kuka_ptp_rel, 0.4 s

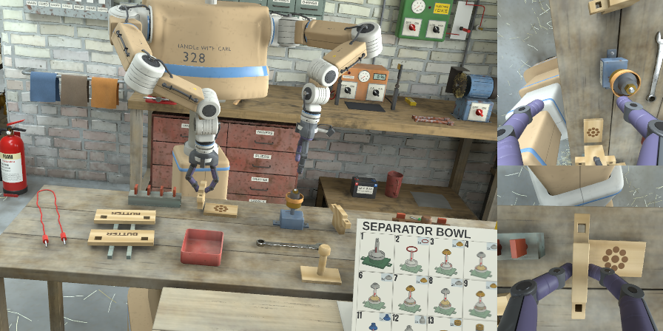R joints 73 -2 -112 85 -65 -7 105, 261 -46 80, -15 4 -99, 31 95 -1, 12, tips 0 -15 145, 0 14 146. L joints 99 42 -123 121 -57 -6 -33, 310 260 181, -1 -10 -99, 96 -29 2, 93, tips 0 55 146, 0 -55 146. Torso joints 664. Base. Camera 1776 -400 812, -88 29 -38, 28 96 9

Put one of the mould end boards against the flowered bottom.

R: PTP_REL {A1 -0.39, A2 0.55, A3 -0.13, A4 -0.14, A5 0.63, A6 0.01, A7 -0.77}
R: GRIP(0.5)
L: GRIP(93.9)
